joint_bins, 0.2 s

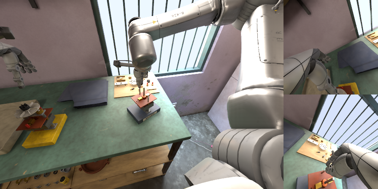R joints 117 73 -102 123 -105 81 -75, 535 -235 181, 6 -1 -100, 86 -51 5, 3, tips 17 41 134, 26 59 136, 6 61 135, -11 47 60. L joints 77 57 -44 115 66 -99 66, 658 190 275, 0 0 -100, -100 0 0, 104, tips 9 10 133, 25 -112 135, 6 -113 135, -11 -113 131. Torso joints 629. Base. Head -27 41. Camera 131 -39 496, 67 -35 -65, -46 -89 0

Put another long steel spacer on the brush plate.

127 128 128 129 127 128 129 0 128 128 128 128 128 128 128 128 128 128 128 128 128 128 128 128 128 128 128 255 128 128 128 128 128 128 128 128 128 128 128 128 128 128 128 128 128 128
